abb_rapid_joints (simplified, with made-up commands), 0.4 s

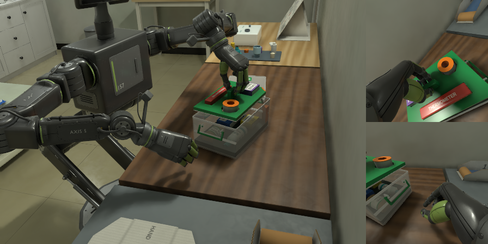R joints 92 75 -97 120 74 -30 63, 482 -198 837, 8 61 -78, 99 2 11, 0, tips 15 37 124, 16 57 126, 6 44 75, -10 40 66, -21 39 59. L joints 102 23 -77 99 68 -93 69, 508 26 947, 1 1 -100, -100 9 0, 9, tips 15 -34 124, 24 -58 125, 6 -57 126, -10 -42 56, -22 -42 51. Torso joints 238. Base. Camera 928 -879 1396, -49 72 -49, 84 53 -6
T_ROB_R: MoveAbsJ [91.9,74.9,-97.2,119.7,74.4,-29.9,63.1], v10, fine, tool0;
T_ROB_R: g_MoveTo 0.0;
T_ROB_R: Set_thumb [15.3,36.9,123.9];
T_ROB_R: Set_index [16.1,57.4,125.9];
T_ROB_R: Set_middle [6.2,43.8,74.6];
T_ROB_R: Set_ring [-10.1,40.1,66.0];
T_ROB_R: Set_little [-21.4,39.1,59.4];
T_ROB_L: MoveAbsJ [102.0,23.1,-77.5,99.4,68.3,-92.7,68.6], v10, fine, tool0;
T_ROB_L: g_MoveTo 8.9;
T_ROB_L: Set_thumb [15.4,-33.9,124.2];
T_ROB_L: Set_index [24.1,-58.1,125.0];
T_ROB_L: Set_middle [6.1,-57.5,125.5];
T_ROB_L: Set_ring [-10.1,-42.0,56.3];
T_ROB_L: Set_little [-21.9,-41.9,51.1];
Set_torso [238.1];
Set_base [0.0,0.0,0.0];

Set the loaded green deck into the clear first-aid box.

T_ROB_R: MoveAbsJ [91.9,74.9,-97.2,119.7,74.5,-29.8,63.0], v10, fine, tool0;
T_ROB_R: g_MoveTo 0.2;
T_ROB_R: Set_thumb [15.0,36.8,124.1];
T_ROB_R: Set_index [15.7,57.4,125.0];
T_ROB_R: Set_middle [6.1,43.8,73.9];
T_ROB_R: Set_ring [-10.2,40.2,65.7];
T_ROB_R: Set_little [-20.7,38.9,59.7];
T_ROB_L: MoveAbsJ [101.7,23.3,-78.4,100.2,68.0,-91.8,69.4], v30, fine, tool0;
T_ROB_L: g_MoveTo 0.0;
T_ROB_L: Set_thumb [16.3,-50.9,118.2];
T_ROB_L: Set_index [22.6,-50.1,122.1];
T_ROB_L: Set_middle [5.4,-48.6,121.4];
T_ROB_L: Set_ring [-10.5,-41.5,56.9];
T_ROB_L: Set_little [-21.6,-41.9,51.0];
